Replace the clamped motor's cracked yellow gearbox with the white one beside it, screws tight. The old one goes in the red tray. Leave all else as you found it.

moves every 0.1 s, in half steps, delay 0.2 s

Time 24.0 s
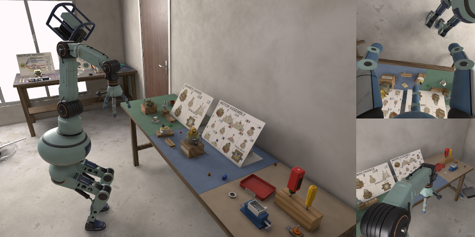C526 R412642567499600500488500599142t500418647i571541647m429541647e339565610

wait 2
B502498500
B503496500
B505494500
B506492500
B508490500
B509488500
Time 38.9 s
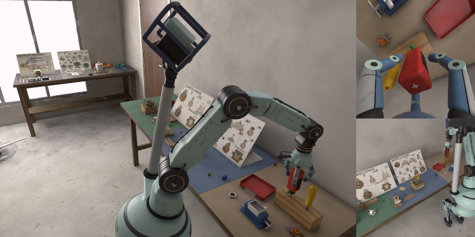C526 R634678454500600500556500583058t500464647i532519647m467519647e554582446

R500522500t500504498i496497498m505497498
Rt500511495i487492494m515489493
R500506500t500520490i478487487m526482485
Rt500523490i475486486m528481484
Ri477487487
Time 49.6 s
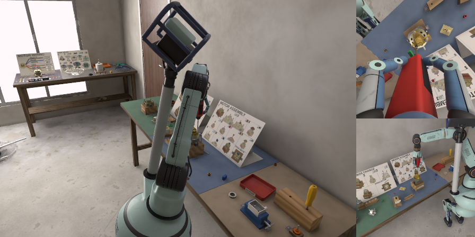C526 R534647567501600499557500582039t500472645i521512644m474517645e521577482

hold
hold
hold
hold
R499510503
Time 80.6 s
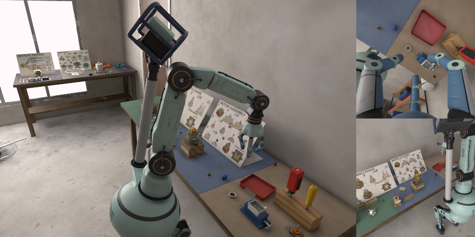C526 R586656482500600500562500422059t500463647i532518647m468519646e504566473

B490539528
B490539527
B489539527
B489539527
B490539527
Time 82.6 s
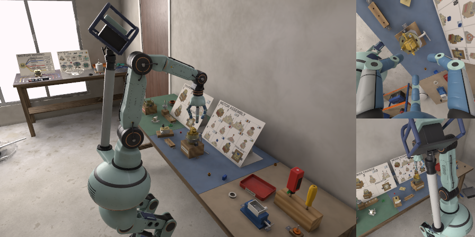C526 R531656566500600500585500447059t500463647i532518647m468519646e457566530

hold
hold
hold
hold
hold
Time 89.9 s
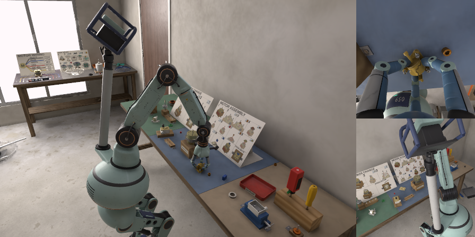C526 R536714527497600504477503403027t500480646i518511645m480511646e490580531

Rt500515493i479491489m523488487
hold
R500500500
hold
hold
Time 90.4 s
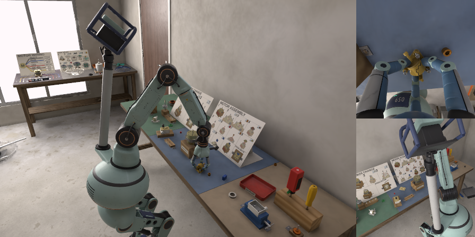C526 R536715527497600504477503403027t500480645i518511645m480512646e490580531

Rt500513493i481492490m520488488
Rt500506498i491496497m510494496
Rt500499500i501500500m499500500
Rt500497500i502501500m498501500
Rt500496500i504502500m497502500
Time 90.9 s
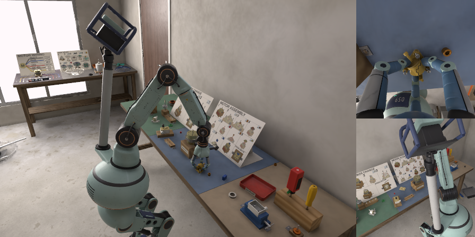C526 R536715527497600503477503403028t500480646i519511646m479512646e490580531

Rt500492500i506503500m495503500
Ri506503501m495504501
Rt500495501i504502501m498502501
hold
hold
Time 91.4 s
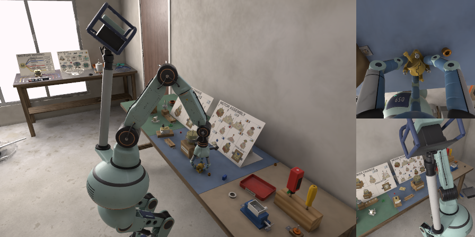C526 R536715527497600503477503403043t500471646i525515646m474515646e490580531

hold
R500482500t500498500i502501500m498501500
R500462500t500492500i507504500m494503500
R497434504500498500500
R494412512500490500500
R487396524500468500500i502501500
R479388541501444497500
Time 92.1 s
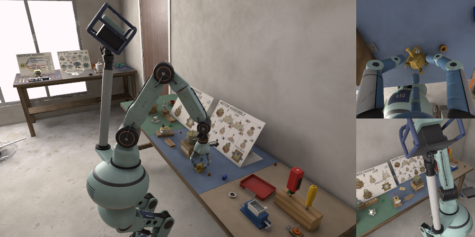C526 R536707527497600503477503403055t500464647i531518647m470517647e484576531

R472392558501434497500
R464402573502430499500
R454424590502428499500
R446446605502428499500
R439462615502428499500
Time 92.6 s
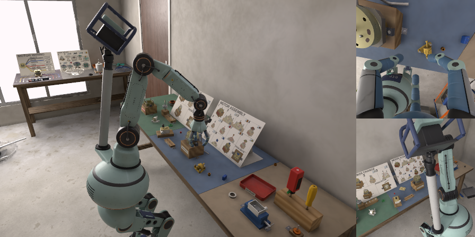C526 R530678539498600502525503403059t500462647i533519647m468518647e460567532

R439472620502428499500
R439480620503430501500
R439486620503430501500
R436490621503428501500
R436494621504428500500
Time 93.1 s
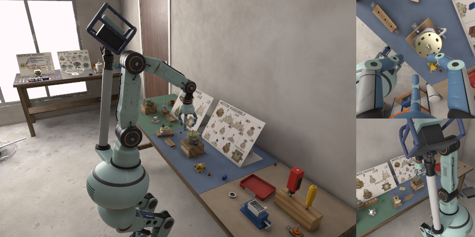C526 R515668569499600501579502439059t500462647i533519647m468518647e450565529

R438498620504430500500
R438500620502430499500
R436500621502428499500
R436502621503428501500
R438506620503430501500
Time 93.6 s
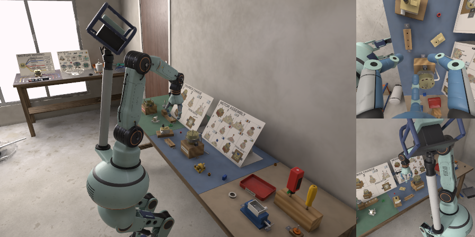C526 R499666601499600500600501501059t500462647i533519647m468518647e456566535

R437508623503428501500
R436510621502428499500
R435512619502428499500
R435516619503428501500
R436522621503428501500
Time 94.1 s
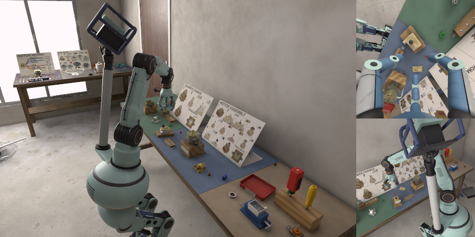C526 R483667633500600500578500562059t500462647i533519647m468518647e460573555

R438528618502430499500
R438536616502428499500
R442554607502430499500
R448574600502432499500
R457594582502456499500
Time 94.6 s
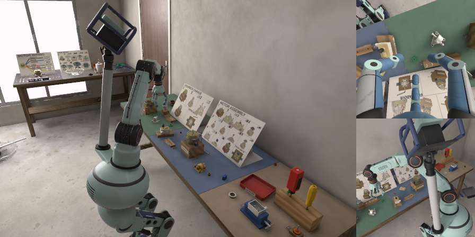C526 R467672664500600500524500597059t500462647i533519647m468518647e457588581

R466608563502482499500
R477604540
R487590524
R494566512
R498544505501500502500
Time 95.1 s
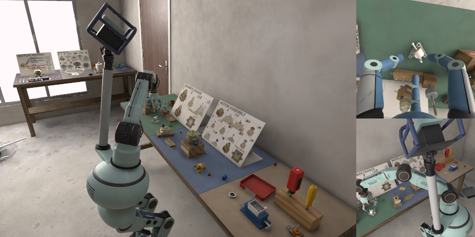C526 R457696683501600499491501600059t500462647i533519647m468518647e452610600

R498528501
R498518501
R500508500
hold
hold
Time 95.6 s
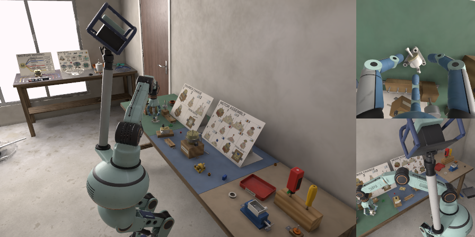C526 R456707685500600500491500600059t500462647i533519647m468518647e452616604

hold
hold
R507512497t500512500i490494500m511494500
R514526496500498500500
R510534498t500512500i489494500m511494500
R504532498t500512500i489494500m511493500
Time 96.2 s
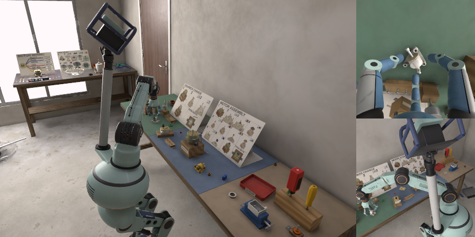C526 R457708685500600500491500600055t500464647i531518647m469518647e452616604

R500520500t500508500i490494500m505497500
Ri500500499m501500499
Rt500508496i488494494m513493493
Rt500517491i478488487m524486486
Rt500523487i470483480m532481479
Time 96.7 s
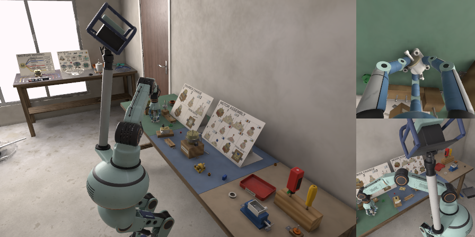C526 R458714684500600500490500599030t500478648i521512648m479512648e453618605

hold
Ri471484482m530482480
Ri472485482
hold
hold
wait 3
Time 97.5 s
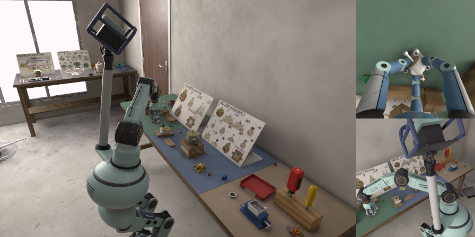C526 R458715684500600500490500599026t500480646i519510646m481512647e453619605

R500484500i471486482m529481480
R503466496500502500500
R509440487500510500500
R518424472500522500500
R533420444500540500500
R551426421500556500500
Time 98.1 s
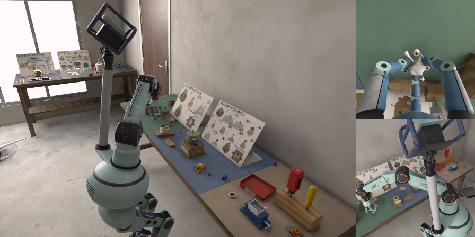C526 R459705683500600500495500600026t500480646i519511646m481511647e454614602

R559432406500564500500
R562438402498566501500
R564444397498568501500
R566450396498568501500
R567456393498566501500
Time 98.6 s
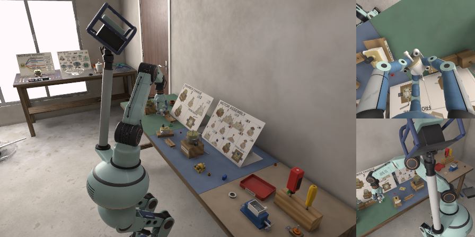C526 R473687660500600501548499588026t500480646i519511646m481511647e460591583

R567460393498566501500
R568464390498568501500
R568466392498566501500
R570468391498566501500
R571470389498568501500i471487483
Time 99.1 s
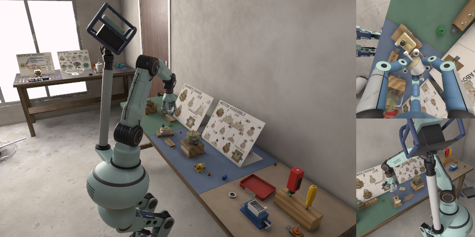C526 R490676630500600501590500543026t500480646i519511646m481511647e463575559

R569472390498566501500
R569472390497566499500
R569474390497566499500
R571474389497566499500
R569474390498556501500
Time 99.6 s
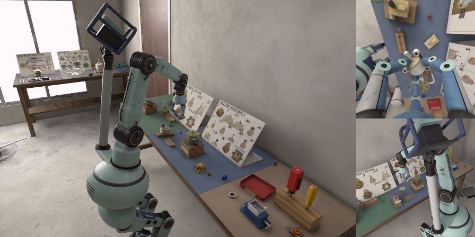C526 R508668601500600501599500483026t500480646i518511646m480511647e460568540

R567478398497540499500
R556496414497522499500
R542516438
R525528464
R510528484
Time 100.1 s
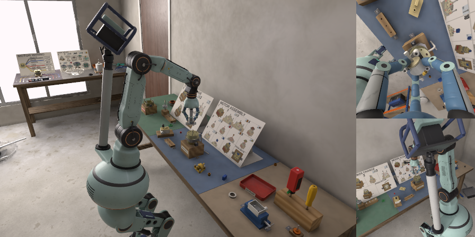C526 R524664574499600502585501447026t500480646i518511646m480511647e456566533

R505522496
R502514499
R500508500
hold
hold
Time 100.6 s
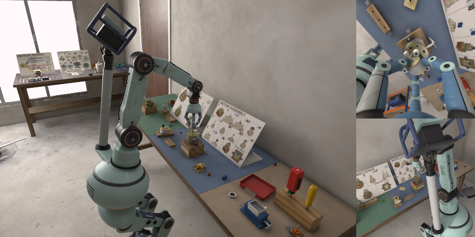C526 R527670571500600501585501448026t500480646i518511646m480511647e459567534

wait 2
R501500502500504500500
R502504504500508500500
R502508504500508500500
R502510504500506500500
R501510502
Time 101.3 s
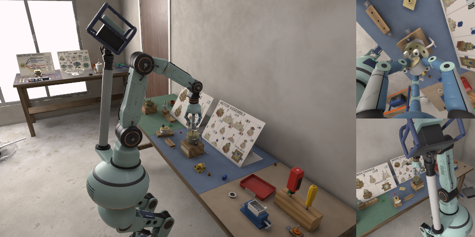C526 R527670571500600501584500445026t500480646i518511646m480511647e459567535

R500512500
R500512500
R500510500
R500510500
R500510500
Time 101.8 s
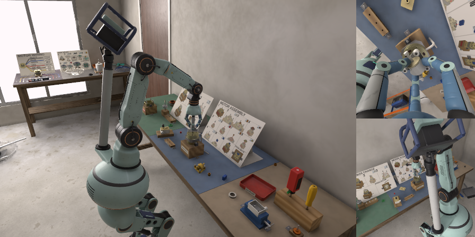C526 R527673572500600500582500443026t500480646i518512646m480511647e461568536

R500510500t499522488i473486484m530482480
R500512500
R500512500
R500510500
R500510500
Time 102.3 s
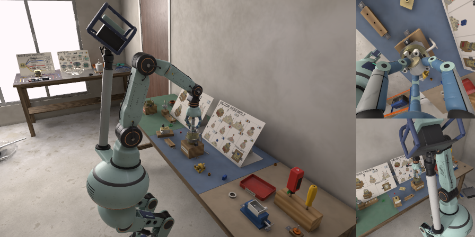C526 R527676572500600501582500443026t500480646i518511646m480511647e462568536

R500510500
R501508502
R500506500
R500500500
hold
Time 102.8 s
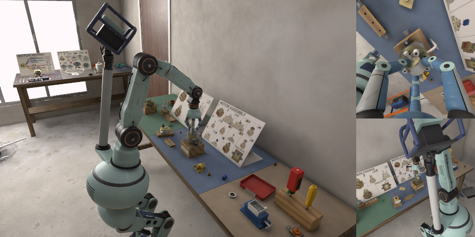C526 R527678572500600500582500443026t500481646i518511646m481511647e463568537

hold
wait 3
Rt499511495i485493494m516490492
Rt500499500i499500500m501500500
Rt500498500i502501500m498501500
Rt500496500i503502500m497502500
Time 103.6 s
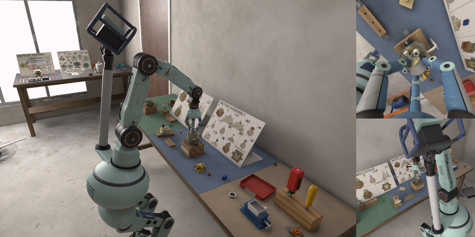C526 R527678572500600500582500443027t500480646i519512646m480511647e463568537

Rt500492500i507504500m494504500
Rt500491500i507504500
Rt500494500i504502500m496502500
Rt500498500m499500499
R500492500i500499500
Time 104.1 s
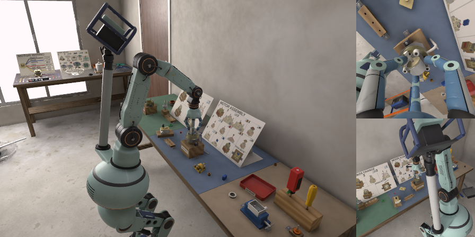C526 R527678572500600501582500443044t500471646i526516647m474515647e463568537

R500478500
R500460500
R500444500
R500442500
R500452500
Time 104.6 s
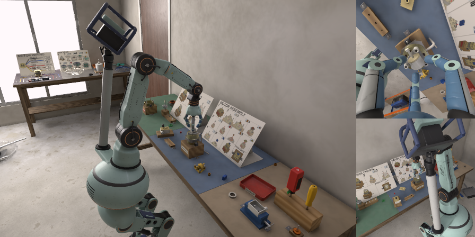C526 R527672572500600501582500443044t500470646i526515647m474515646e461568536

R500470500
hold
R500498500
hold
hold
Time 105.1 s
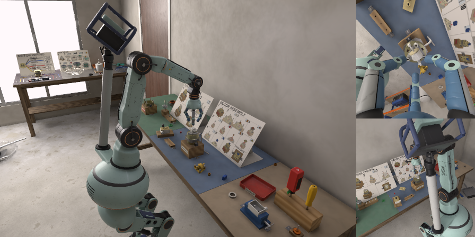C526 R527663572500600501582500443044t500470646i526515647m474515646e457566533

Rt500497501i502501501m498502501
Rt500485504i513507504m487508504
Rt500466505i528516504m471517505
Rt500460501i535520500m463521500
Rt500464496i533519496m468519496
Ri521513495m480512495
Rt500489497
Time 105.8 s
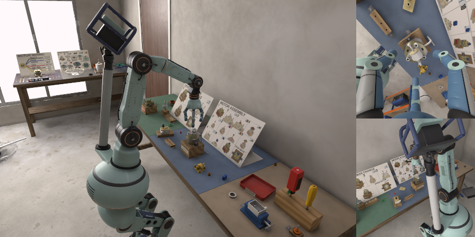C526 R527663572500600501582500443101t500440652i550528651m449529651e457566533

Rm496502499
hold
Ri501500500
R501500493t500513500i489494500m510494500
R503498479
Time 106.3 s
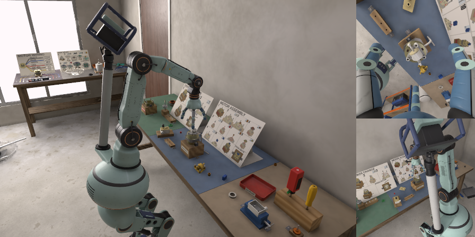C526 R527663572500600501582500443142t500417647i570541646m429541647e457566533

R508494456503512501500t500511500i490494500m509494500
R512492432508530503500t500507499i491494499m509495499
R514496414512546506500t500506500i490494500m509495500
R516500404514556507500t500505500i490494500m510495500
R516508399515560508500t500506500i489494500m510494500
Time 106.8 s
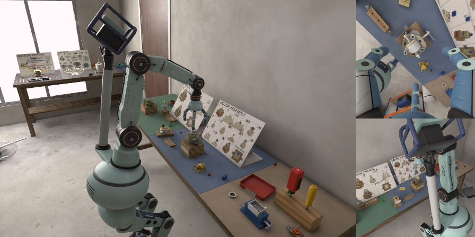C526 R528662563499600504576503435120t500432647i558534647m441534647e454566532

R515516402516560510500t500507500i490494500m510494500
R514530407516560515500t500508500i490494500m510494500
R514544414515560517500t500508500i490494496m510494498
R514560422513560518500t500509500i490494492m510494494
R511574435511560519500t500509500i489494488m510494491
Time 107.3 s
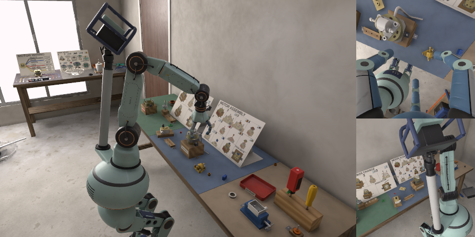C526 R532665538496598521530521407090t500442647i543525647m456526647e457566531

R508582447512558521500t500508500i489494490m511493488
R505588455514558524500t500511493i490494493m510494491
R504592463514556524500t500512490i491495497m510495495
R505594469513556527500t500512488i491494499m509495498
R502588477508544523500t500512491i489494499m511494499
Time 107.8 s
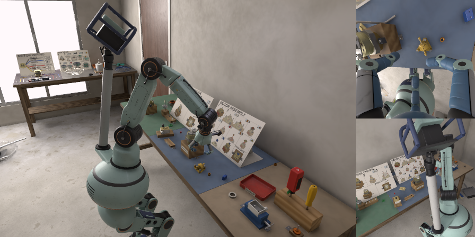C526 R535685521493593537471534410055t500456646i526515634m472516634e477572524

R501576488503522512500t500509495i490494500m511494500
R498560496502508504500t500507498i495498500m504497500
R498540501t500505500i497498500m504497500
R500526500t500505500m503498500
R501516502t500508500
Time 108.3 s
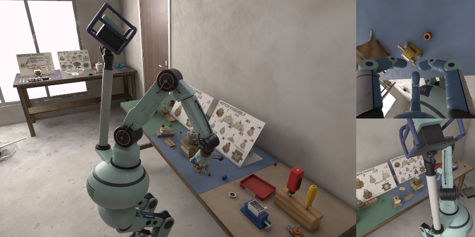C526 R535705517492588546440532427024t500472633i514508633m485509633e495583515

R501510502t500503499i498499499m502499499
Rt500507496i491495494m508496494
Rt500505500i499500500m500500499
Ri501501501m499501501
Rt500503502
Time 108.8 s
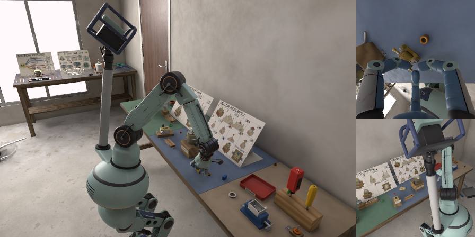C526 R535711517492588546439533428012t500480632i510506631m490506632e498585514

Rt500502499i498499499m503498499
Rt500502500i501501501m499500501
hold
hold
R499506503
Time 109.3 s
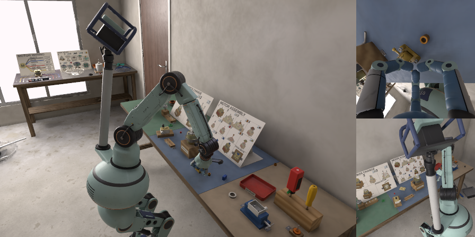C526 R535711517492588546439533427008t500487632i510506632m490506632e498585514

R500514504i501500500
R501516506
R501516506
R501514506
R500510504
R499504503
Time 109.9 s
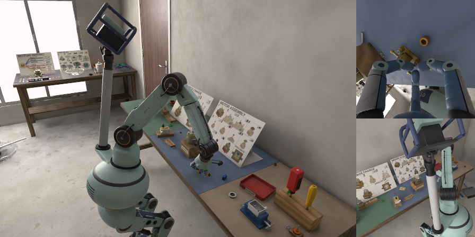C526 R535714518492588546439533427010t500487632i511507633m489506633e499586514

hold
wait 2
Rt500505500i496497500m505498500
hold
Rt500505500i496497500m505497500
Rt500500499i495498500m500499500
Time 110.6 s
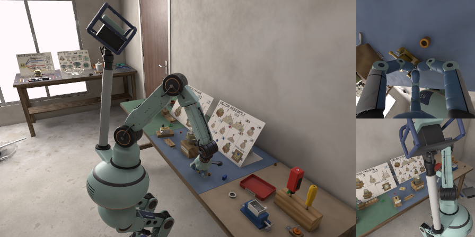C526 R535715519492588546439533427009t500488632i511506633m489506633e500587514

R500502500t500502499i498500499m502498498
Rt500504497i496498496m505497496
Rt500504498i498499498m505498497
Ri498499498
hold
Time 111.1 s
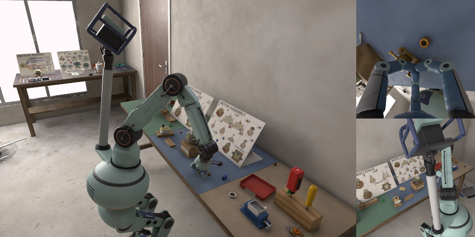C526 R535715519492588546439533427003t500490633i508504633m491505633e500587514

Ri497498498m505497497
hold
Rt500504497
R500500500
R500494500
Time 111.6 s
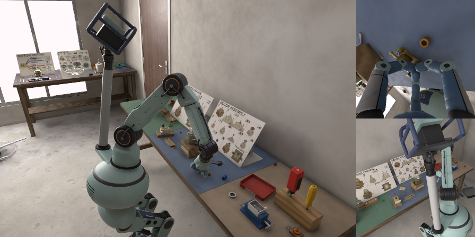C526 R535715519492588546439533427003t500490633i508504632m492505633e500587514

R500488500
R500484500i498499498m503498497
R500482500
R500480500
R500480500t500503498m503497498
